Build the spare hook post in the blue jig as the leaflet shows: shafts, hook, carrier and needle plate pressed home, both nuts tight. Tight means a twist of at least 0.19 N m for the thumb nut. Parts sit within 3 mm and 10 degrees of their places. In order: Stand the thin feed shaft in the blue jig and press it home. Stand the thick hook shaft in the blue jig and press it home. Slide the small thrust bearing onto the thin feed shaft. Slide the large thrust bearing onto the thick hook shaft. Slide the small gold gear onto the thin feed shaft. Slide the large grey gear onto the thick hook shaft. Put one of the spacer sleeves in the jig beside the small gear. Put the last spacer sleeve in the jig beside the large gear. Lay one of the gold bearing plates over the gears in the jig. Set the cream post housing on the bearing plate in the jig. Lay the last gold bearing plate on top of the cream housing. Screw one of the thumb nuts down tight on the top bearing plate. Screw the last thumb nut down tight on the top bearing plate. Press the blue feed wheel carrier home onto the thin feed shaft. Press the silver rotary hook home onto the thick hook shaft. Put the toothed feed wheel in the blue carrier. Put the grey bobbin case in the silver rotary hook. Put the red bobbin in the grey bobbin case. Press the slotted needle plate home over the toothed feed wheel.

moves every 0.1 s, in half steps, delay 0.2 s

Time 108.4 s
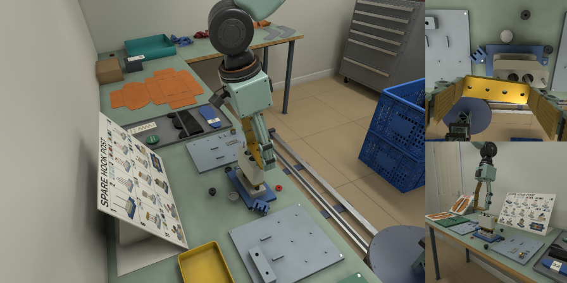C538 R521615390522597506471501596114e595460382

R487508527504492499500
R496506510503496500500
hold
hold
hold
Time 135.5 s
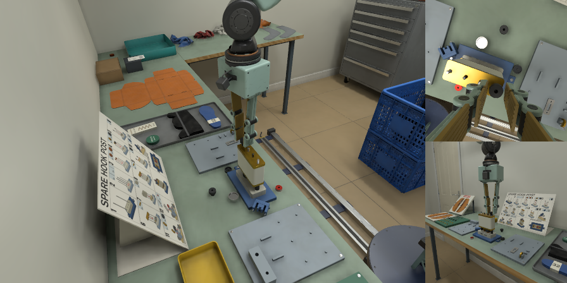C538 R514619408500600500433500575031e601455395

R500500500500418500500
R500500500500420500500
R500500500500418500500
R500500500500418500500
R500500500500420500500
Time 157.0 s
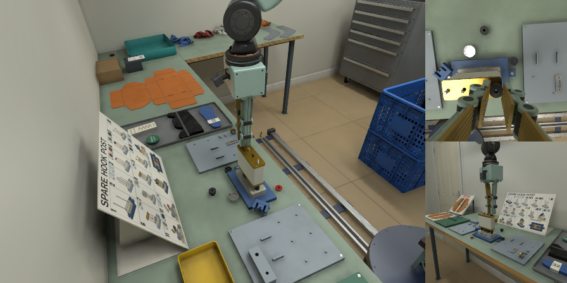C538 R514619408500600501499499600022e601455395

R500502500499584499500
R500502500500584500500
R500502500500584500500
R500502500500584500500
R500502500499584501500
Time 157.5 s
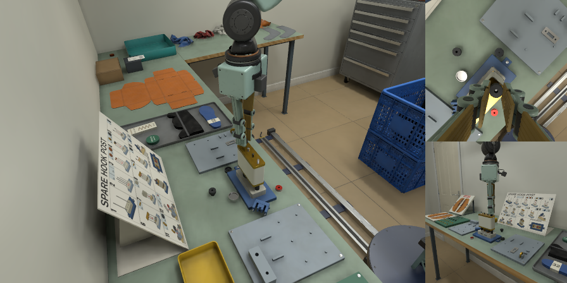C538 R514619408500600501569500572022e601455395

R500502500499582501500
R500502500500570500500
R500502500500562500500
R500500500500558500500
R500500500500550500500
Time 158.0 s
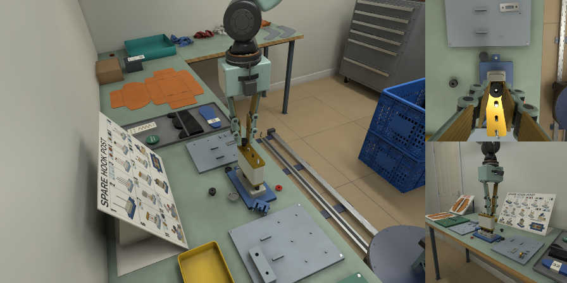C538 R514619408500600500599500511022e601455395

R500500500500530500500
hold
hold
R500500500500504500510
R500500500500504500507
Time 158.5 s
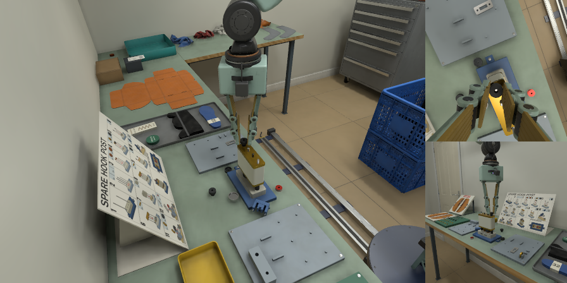C538 R514619408500600500599500484023e601455395

hold
hold
hold
hold
hold
hold
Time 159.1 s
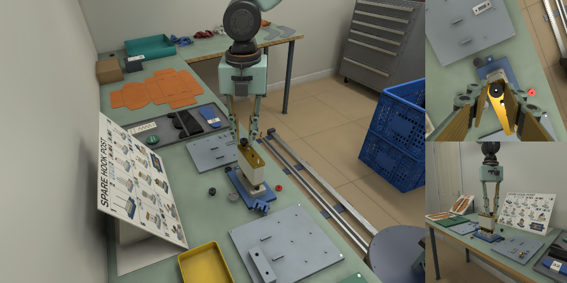C538 R514619408500600500598500482030e601455395

R500488500
R497476500500494500508
R490472496500478500500
R480478489500458500500
R472488483500444500500
R470496482500436500500
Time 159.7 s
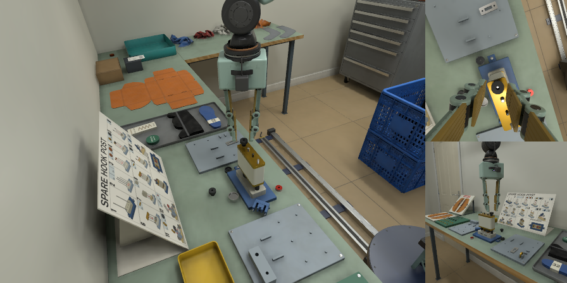C538 R512614407500600500600500498038e602454394

R467502482500434500500
R470504482500434500500
R470504482500434500500
R470510482500434500500
R469528480499434501500
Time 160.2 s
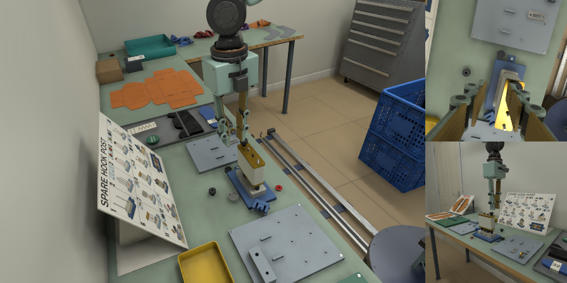C538 R504614402500600500583499555038e597458391

R469548480499434501500
R469560483499434501500
R469564483500434503500
R469562483500434503500
R469562480500434503500
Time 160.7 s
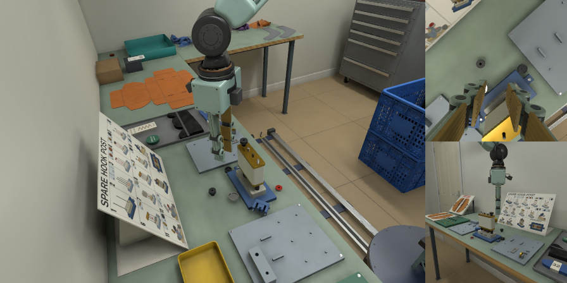C538 R496626397501600500537500593038e588468389

R469562480500436503500
R470560482500438503500
R476552484500446503500
R480542489500456503500
R486528492500468503500
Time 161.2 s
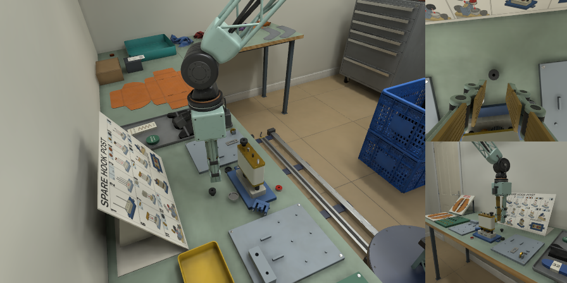C538 R488642392501600500480500598038e578481386

R492518494499480501500
hold
hold
R500498500
hold
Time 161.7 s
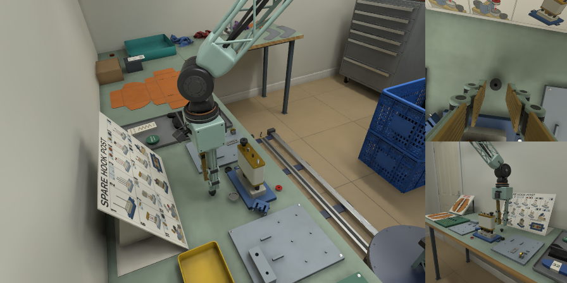C538 R486646391501600500464500593038e575484386

R500502500500498500500
R500508500500492500500
R499516499500482500500
R499524499500472500500
R500530500501468501500
R500534500501474501500
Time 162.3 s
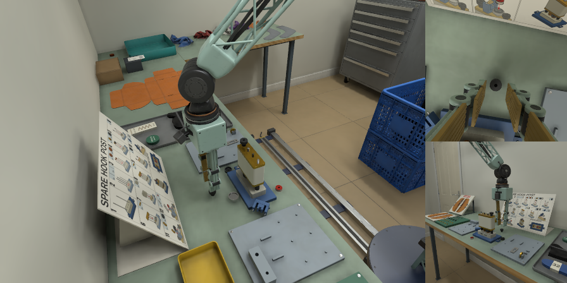C538 R486648391500600500456500590038e574486386

R501534499500484500500
R500526500500492500500
R500516500
R500506500
hold
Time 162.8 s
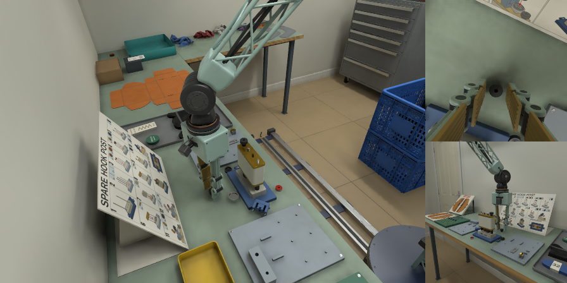C538 R486656391500600500441500581038e571490386

hold
R500500500499500501462
hold
R500500500500500500500
hold
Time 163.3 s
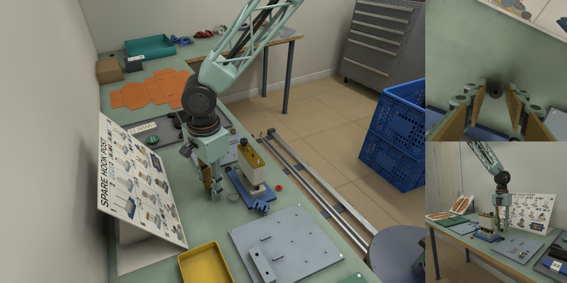C538 R486656391500600500441500581030e571490386

hold
hold
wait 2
R503492500500498500500
R506480500500494500500
R513462499500480500500
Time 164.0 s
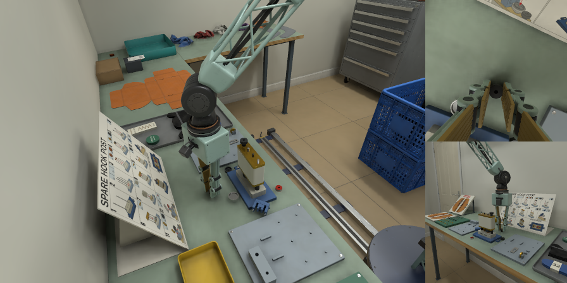C538 R486656391500600500441500581022e572490386

R520450497500466500500
R530440496500452497500
R535434496500440497500
R540432494500434497500
R542430494500434497500
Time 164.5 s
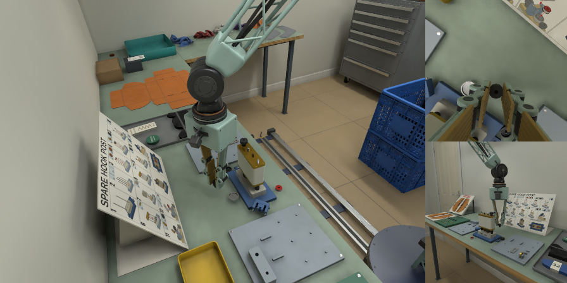C538 R492643390499600500417499555022e580478385

R541430496500434497500
R541430496500434497500
R541430496501434496500
R540436494501434496500
R540450494500432494500
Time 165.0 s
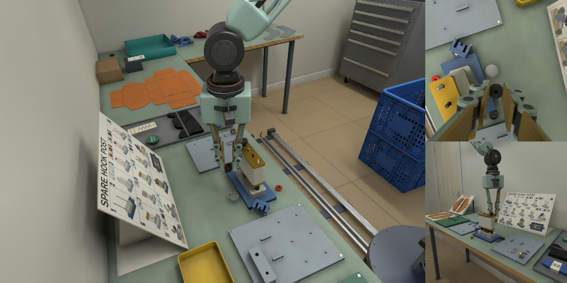C538 R503624389498600500400498497022e593462384

R541466496499434496500
R541474496500434497500
R541476496500434497500
R538482496500434497500
R538488496500436497500
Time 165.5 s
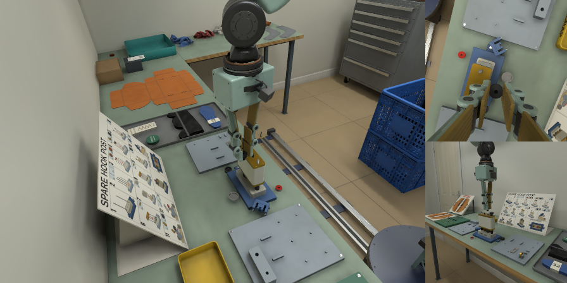C538 R514615387499600500420499440022e603452383

R533494496499444499500
R527498496499454499500
R518506499500468497500
R513508499500482497500
R506506500
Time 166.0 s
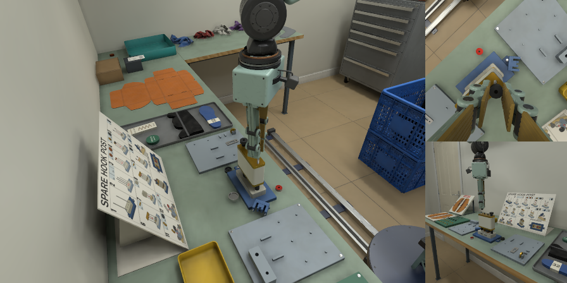C538 R522613387500600500456500410022e608448383

R501502501500498500500
R500500500
hold
hold
hold
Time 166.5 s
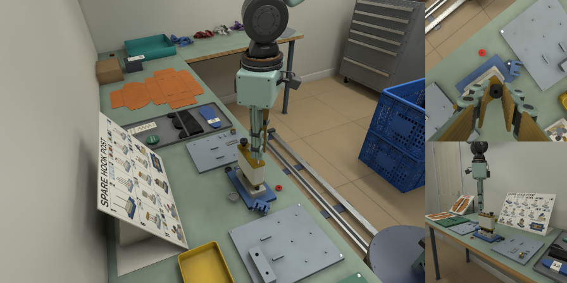C538 R523614386500600500459500409022e608448383

R500506500
R500514500
R500518500
R500516500
R500514500
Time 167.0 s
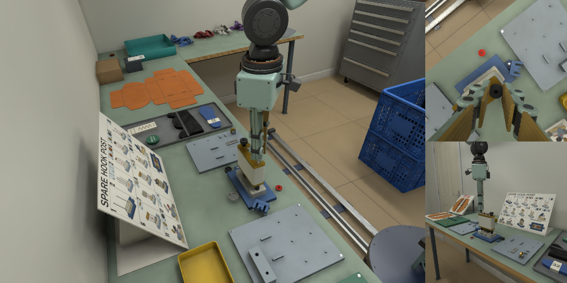C538 R523616386500600500459500409022e607450383

R500514500
hold
R500506500
hold
hold
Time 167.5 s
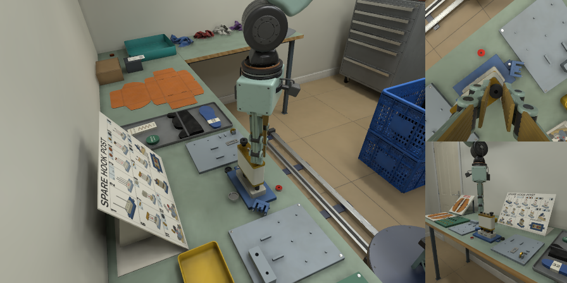C538 R522618386500600500459500409022e606450383

R500506500500534500500
R500506500500566500500
R500506500500582500500
R500506500500584500500
R500506500500584500500
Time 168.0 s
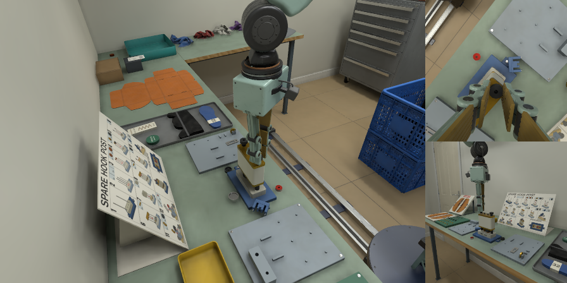C538 R522618386500600500428500430022e606450383

R500506500500582500500
R500506500500584500500
R500506500500584500500
R500506500500584500500
R500506500500582500500
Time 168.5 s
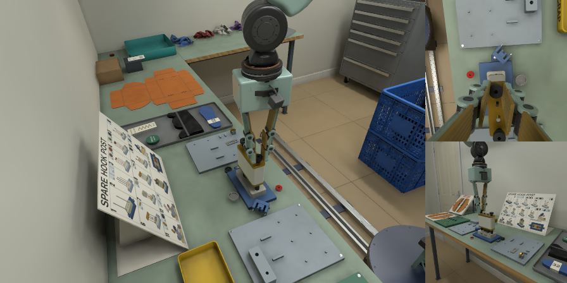C538 R522618386500600500400500500022e606451383

R500506500500584500500
R500506500500584500500
R500506500500584500500
R500506500500582500500
R500506500500582500500
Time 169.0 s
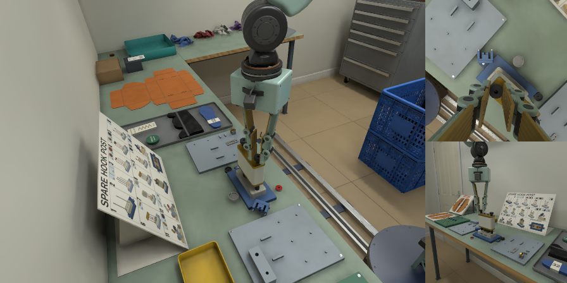C538 R522618386500600500427500569022e606451383

R500506500500584500500
R500506500500584500500
R500506500500584500500
R500506500500584500500
R500506500500584500500
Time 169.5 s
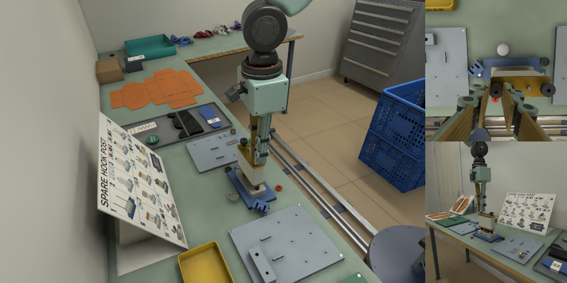C538 R522618386500600500494500600022e606451383

R500506500500582500500
R500506500500584500500
R500506500500584500500
R500506500500582500500
R500506500500584500500
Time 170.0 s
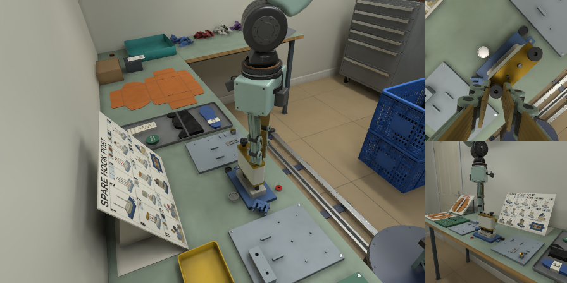C538 R522619386500600500564500577022e606451383

R500506500500584500500
R501506501500584500500
R501506501500582500500
R500506500500584500500
R500506500500584500500
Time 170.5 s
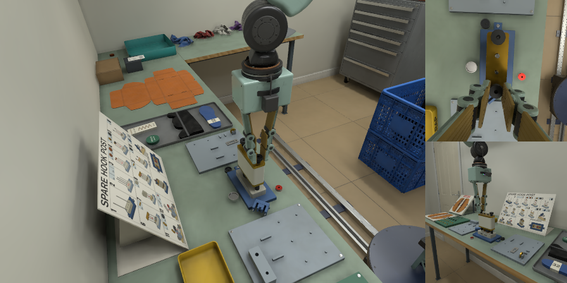C538 R522619386500600500599500512022e606450383

R500506500500584500500
R501506501500584500500
R500508500500584500500
R500508500500582500500
R500508500500582500500
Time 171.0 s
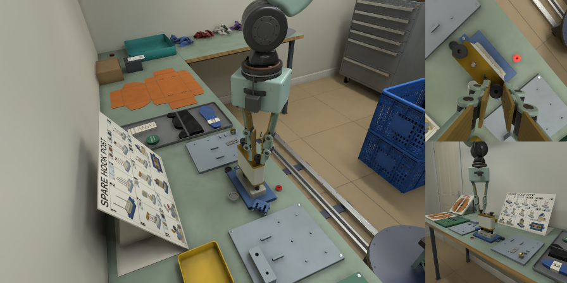C538 R522619386500600500580500440022e606451383

R500508500500584500500
R500508500500584500500
R500508500500566500500
R500508500500532500500
R500508500500510500500
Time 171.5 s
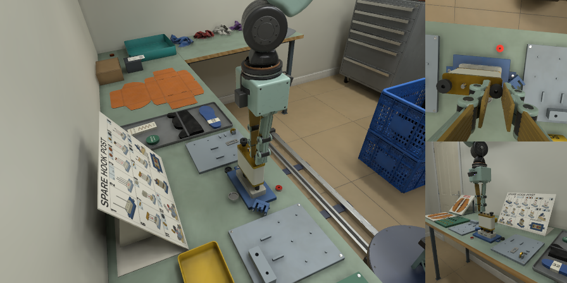C538 R522619386500600500521500402022e606451383

hold
hold
R500508500500500500510
R500508500500500500509
hold
hold
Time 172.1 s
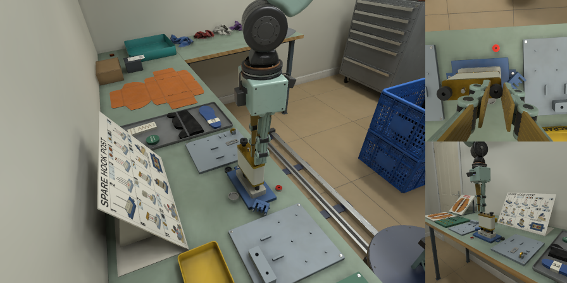C538 R522619386500600500517500401022e606451383

hold
hold
R500498500500482500500
R500496500500450500500
R500494500500426500500
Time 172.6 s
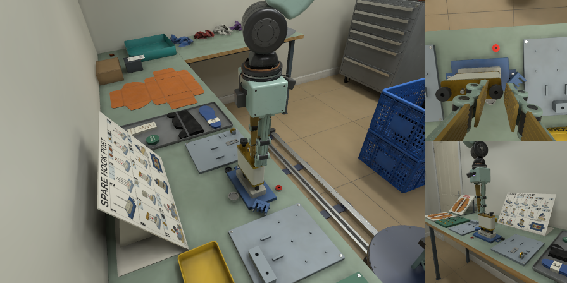C538 R522620386500600500518500402031e605451383

R500496500500418500500
R500500500500418500500
R500500500500418500500
R500500500500418500500
R500500500500420500500
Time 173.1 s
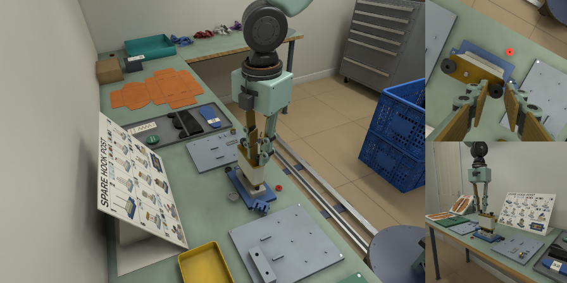C538 R522619386500600500576500435031e606451383

R500500500500418500500
R500500500500418500500
R500500500500418500500
R500500500500418500500
R500500500500420500500
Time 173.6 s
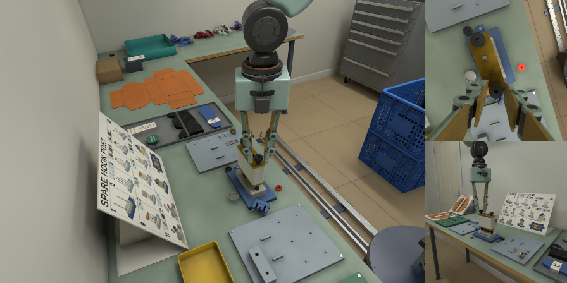C538 R522619386500600500600500505031e606450383

R500500500500420500500
R500502500500418500500
R500500500500418500500
R500500500500418500500
R500500500500418500500
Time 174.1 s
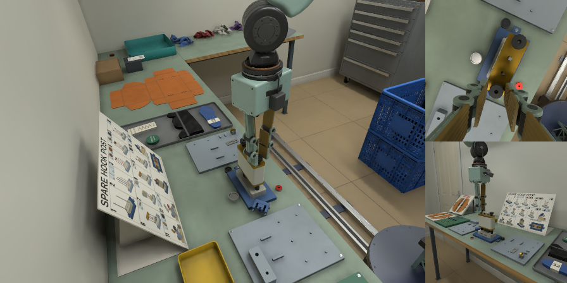C538 R522619386500600500569500572031e606450383

R500500500500418500500
R500500500500418500500
R500500500500420500500
R500500500501418499500
R500500500500418500500
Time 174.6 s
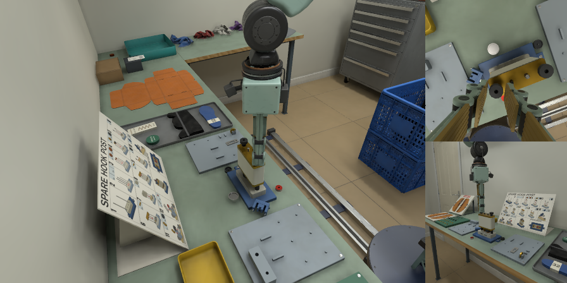C538 R522619386500600500501500600031e606451383

R500500500500420500500
R501500501500418500500
R500500500500418500500
R500500500500418500500
R500500500500418500500
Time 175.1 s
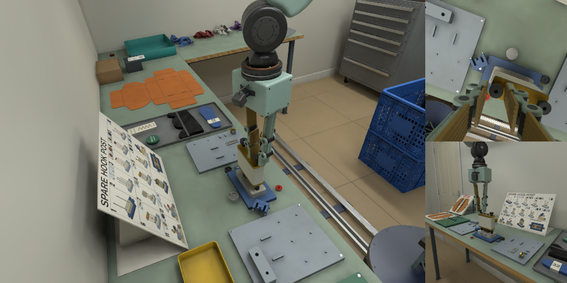C538 R523619386500600500432500574031e605451383

R500500500500420500500
R500500500500420500500
R500500500500418500500
R500500500500418500500
R500500500500418500500
